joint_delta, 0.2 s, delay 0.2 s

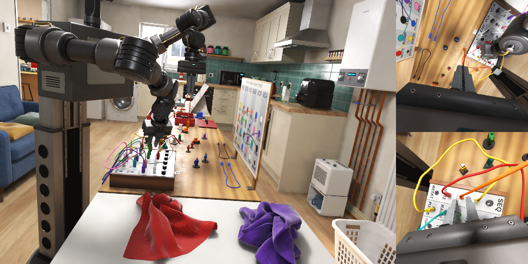R joints 89 2 -112 107 -45 11 55, 318 71 883, -39 32 -86, 64 77 0, 19. L joints 129 28 -108 127 -66 24 -40, 427 164 1116, 6 -7 -100, -77 -64 0, 3. Torso joints 749. Base. Camera 908 -865 1215, -37 90 -23, 91 40 10

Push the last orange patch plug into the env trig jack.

R578544555508470585531500 L500500500500500500500497 B500500500
